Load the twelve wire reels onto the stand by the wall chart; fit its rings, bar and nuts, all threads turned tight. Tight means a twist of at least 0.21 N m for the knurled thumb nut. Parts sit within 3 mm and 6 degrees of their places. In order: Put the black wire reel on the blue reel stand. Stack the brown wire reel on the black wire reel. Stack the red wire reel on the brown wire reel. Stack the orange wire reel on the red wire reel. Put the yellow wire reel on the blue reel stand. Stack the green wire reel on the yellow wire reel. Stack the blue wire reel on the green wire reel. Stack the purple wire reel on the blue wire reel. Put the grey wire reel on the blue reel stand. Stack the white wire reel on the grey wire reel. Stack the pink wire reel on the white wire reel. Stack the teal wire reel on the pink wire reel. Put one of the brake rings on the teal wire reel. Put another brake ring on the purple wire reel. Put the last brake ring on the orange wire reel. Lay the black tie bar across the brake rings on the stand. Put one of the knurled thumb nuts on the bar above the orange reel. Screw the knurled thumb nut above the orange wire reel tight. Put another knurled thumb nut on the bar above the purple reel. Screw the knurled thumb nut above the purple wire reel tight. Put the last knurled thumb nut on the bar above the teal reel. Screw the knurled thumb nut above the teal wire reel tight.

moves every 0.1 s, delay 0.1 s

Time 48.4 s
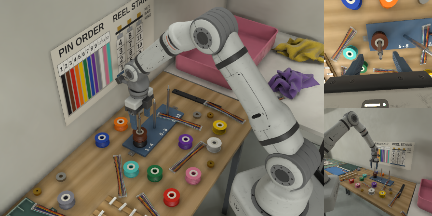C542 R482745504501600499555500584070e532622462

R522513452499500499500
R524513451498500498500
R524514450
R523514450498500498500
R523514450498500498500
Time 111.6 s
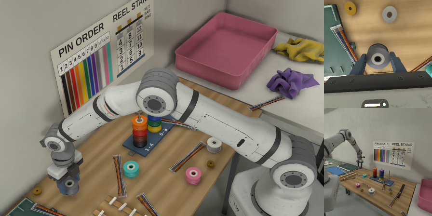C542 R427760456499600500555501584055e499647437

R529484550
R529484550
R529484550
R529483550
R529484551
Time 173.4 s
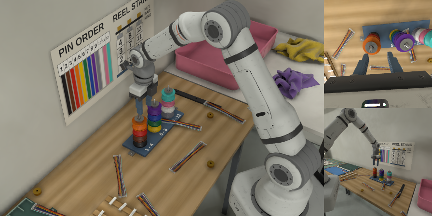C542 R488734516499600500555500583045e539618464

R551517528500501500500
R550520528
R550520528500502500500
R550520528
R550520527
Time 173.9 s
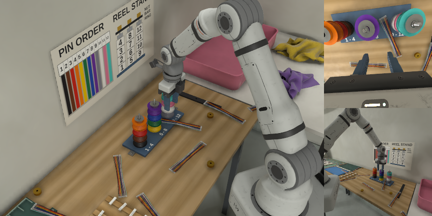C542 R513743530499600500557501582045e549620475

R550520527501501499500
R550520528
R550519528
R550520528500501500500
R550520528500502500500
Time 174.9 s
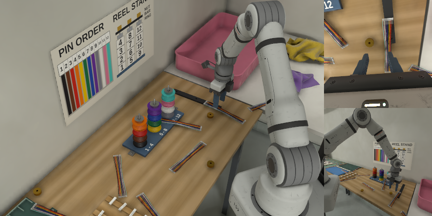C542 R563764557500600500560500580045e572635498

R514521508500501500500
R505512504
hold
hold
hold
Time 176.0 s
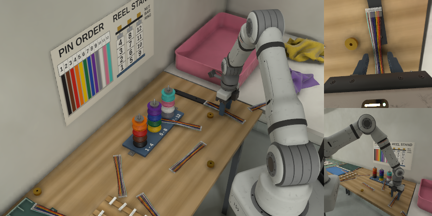C542 R567778559500600500561500580045e574644504

hold
hold
R500500500500500500473
hold
hold
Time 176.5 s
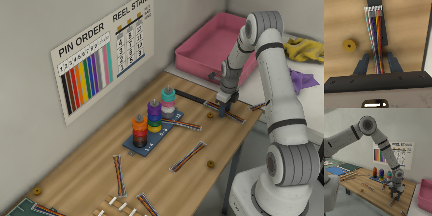C542 R567778559500600500561500580038e574645505

hold
hold
hold
hold
hold
R499498499500499500500
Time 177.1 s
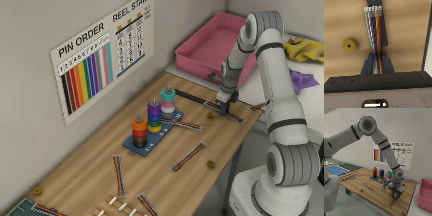C542 R567778559500600500561500580021e574645505

R498497498500496500500
R497497496500492500500
R496499494500489500500
R497501494500489500500
R497501496500491500500
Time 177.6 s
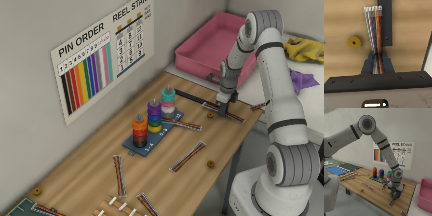C542 R565778557500600500550500587021e573644504

R498502498
R499502499500498500524
hold
hold
hold
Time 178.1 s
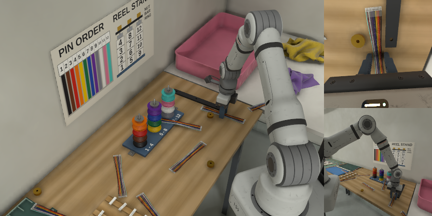C542 R565778556500600500545500589037e573644504

hold
hold
R500499501
R500495501
R500489500
R500481499
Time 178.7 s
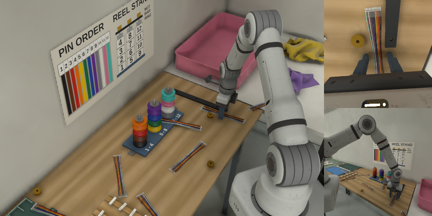C542 R565777556500600500546500589045e573642503

R500477500
R500480500
R500487500
R500494500
hold
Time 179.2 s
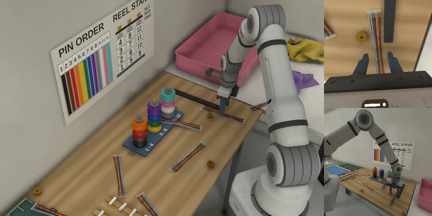C542 R565769556500600500546500589045e573637500

hold
R494500505500500500491
R486500512500501500500
R475500521
R468500528500502500500
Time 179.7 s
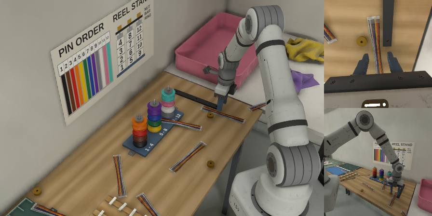C542 R560768561500600500546500589036e571640501

R463500533
R462500534501502500500
R463500532501502500500
R466501529500502500500
R474504523500502501500
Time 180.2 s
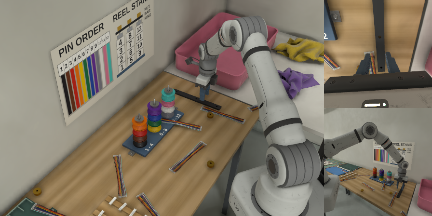C542 R542768577500600500549500587036e561653506

R483508515
R492507507
R497504502
R500501501
hold
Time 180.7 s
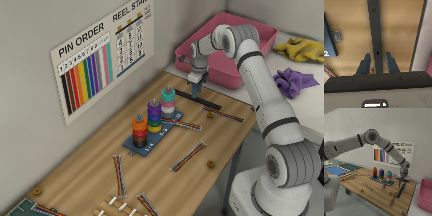C542 R537771581499600500550500586036e559659508

hold
R501508499
R501516499500501499500
R501519499
R499515500
R500508499
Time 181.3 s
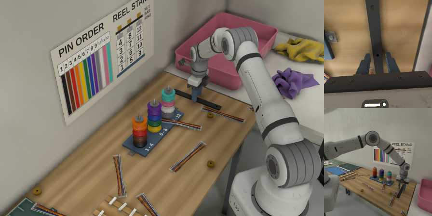C542 R538776581500600500551500586036e558663509

hold
R500500500
R500500500500500500476
hold
hold
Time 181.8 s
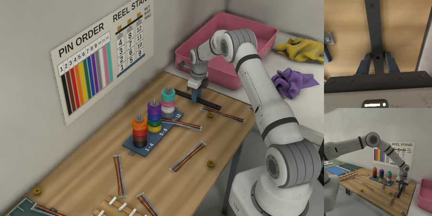C542 R538778580500600500551500586030e558663510

hold
hold
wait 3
R500491500500497500500
R500481500500494500500
R500464500500488501500
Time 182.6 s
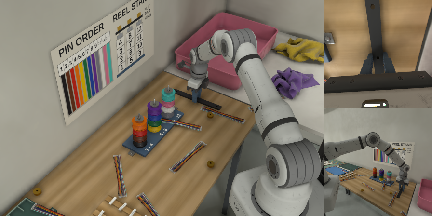C542 R538776581500600500549500587023e558661509

R500452500500484500500
R500441501500481500500
R500440500500480500500
R500439500500479500500
R500440500500479500500
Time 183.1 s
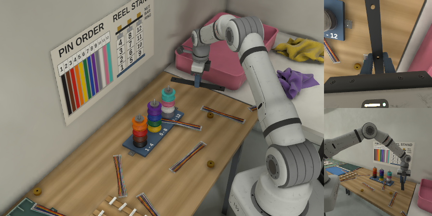C542 R538751580499600501521499598023e561645502

R499443497500480500500
R498451492500480500500
R494467476500480500500
R489484461500480500500
R480495450499480500500
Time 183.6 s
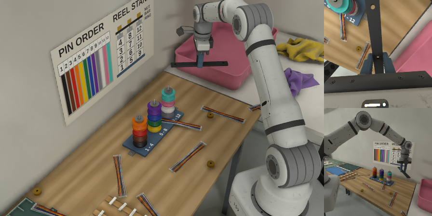C542 R536728574499600501486499599023e562630491

R473498448499480500500
R468500448499480500500
R468500448500480500500
R468499449500479500500
R467500451500479500500
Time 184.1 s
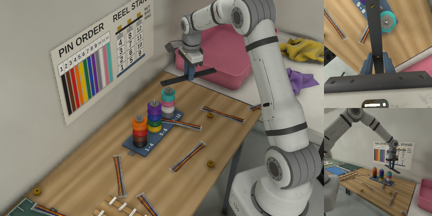C542 R522727549499600501452499588023e556618476

R464503457499479500500
R460507466499480500500
R457512480499481500500
R456515492500482500500
R462514499500485501500
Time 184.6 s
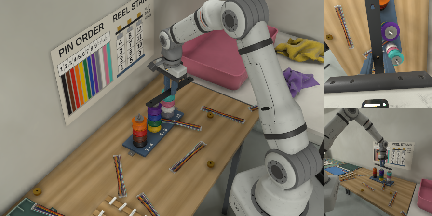C542 R500731532500600500423500564023e545619471

R471511501500489501500
R484506501500494501500
R493503501
R498500501
hold
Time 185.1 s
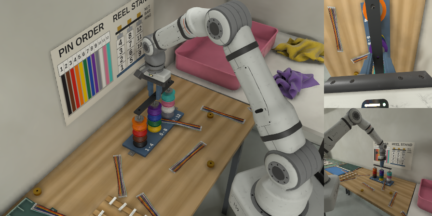C542 R492735532499600500416499555023e540623473

R500499500
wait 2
R500501500
R500503500
R500505500
R500506500
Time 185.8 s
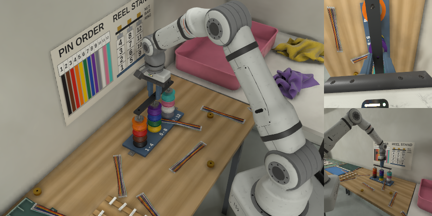C542 R492735532499600500417499555023e540624473

R500507499
R500506499
R500506500
R500506500
R500506500
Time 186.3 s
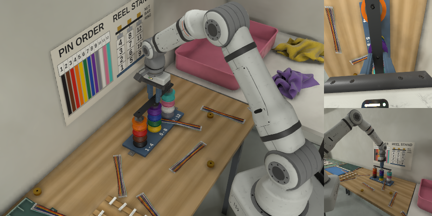C542 R492739532499600500417499555023e539625474

R500506500
R500505500
R500505500
hold
hold
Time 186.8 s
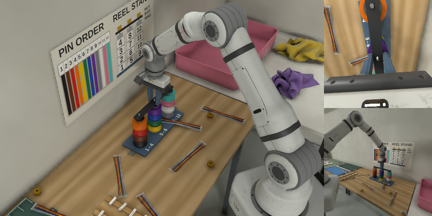C542 R492742532499600500417499555023e539626475

hold
R500500500500499500513
hold
R500500500500500500500
hold
hold
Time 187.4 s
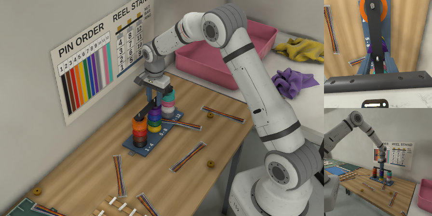C542 R492742532499600501416499555036e539626475

R500493500
R500483500
R499469499
R498458498500501500504
R489462491499503500500
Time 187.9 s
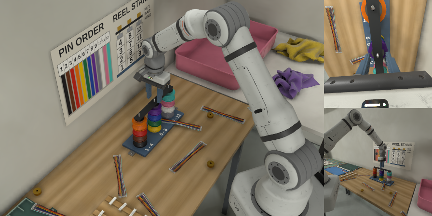C542 R492734532499600500416499555036e541622472

R478475482498507501500
R466490472497510502500
R460497467497512502500
R457500465496513503500
R456501464496514503500
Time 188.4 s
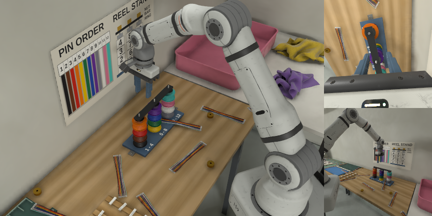C542 R478724520496600497425499567040e536621465

R456500464497514504500
R456499464497514504500
R456499464497514504500
R456500464497514504500
R455500464497513504500
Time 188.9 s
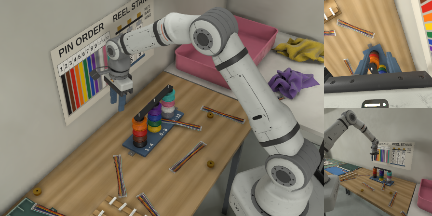C542 R455724503489599493444499583040e527623458

R456500464498513504500
R456500465498513504500
R456500464498514505500
R456499464498514505500
R456499464498514505500
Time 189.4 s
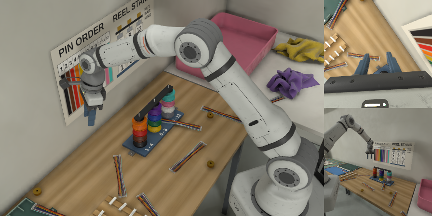C542 R433724485480598493465500594040e518627450

R457500464499513505500
R456500464499513505500
R456500464499513505500
R456500464499514505500
R457502465499514505500
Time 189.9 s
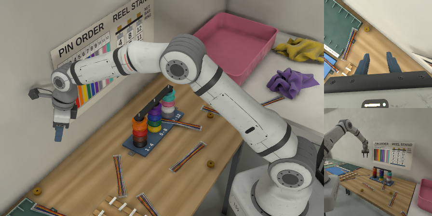C542 R411724467472596497488500599040e508635441

R458505465500513505500
R465515472500511504500
R475529480500508503500
R486540490
R494545495
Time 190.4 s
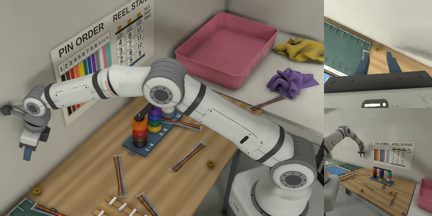C542 R393732453466594502507500600040e498647435

R499546499
R501547500
R501547501
R500547500
R500543500
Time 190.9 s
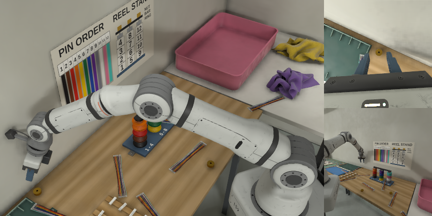C542 R393756452465594502507500600040e493659435

R500538500
R500527500
R501515500
hold
hold
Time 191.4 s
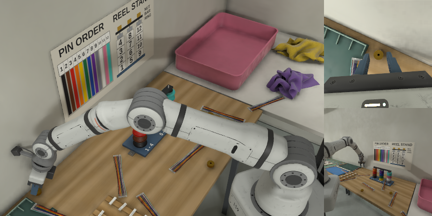C542 R392770452465594502507500600040e490667436

R500500500
hold
hold
R500506501
R500513501500501500500
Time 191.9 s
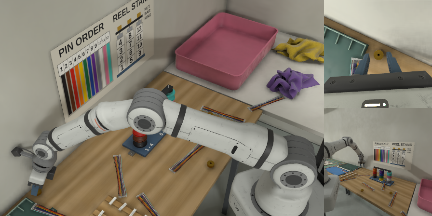C542 R392771452465594502507500600040e490667436

R500517501
R500514500
R500508500
hold
hold
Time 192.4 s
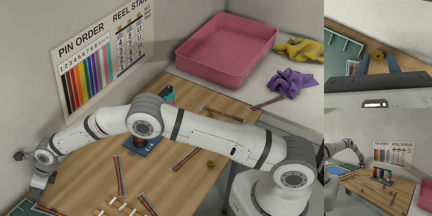C542 R392777452465594502508500600040e489672436

R500500500500500500479
hold
hold
R501499500
hold
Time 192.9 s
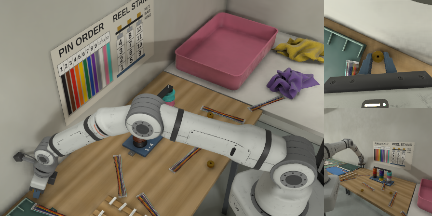C542 R392777452465594502507500600026e489672436

R500499500
hold
R500500500500500500494
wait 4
R501488501500499500500
R504476503
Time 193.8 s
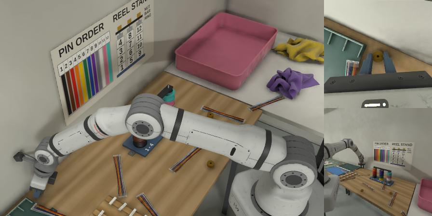C542 R392777452465594502507500600025e489671436

R514464510500496500500
R527461518500492500500
R537463526500488500500
R543468530500487500500
R545473531500486499500
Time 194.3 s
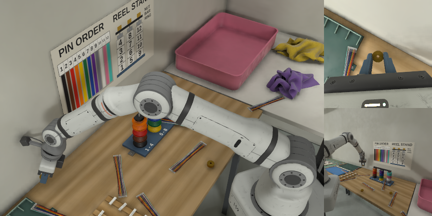C542 R404760460465594499495500600025e499650442

R545473531500486499500
R545473531499486500500
R545473531499486500500
R545473531500485499500
R545473531500485499500
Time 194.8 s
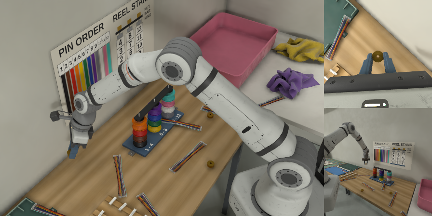C542 R426747476466594490471500596025e514633452

R545473531500486500500
R545474532500486500500
R544474532500486499500
R544474531500486499500
R545476532500486500500
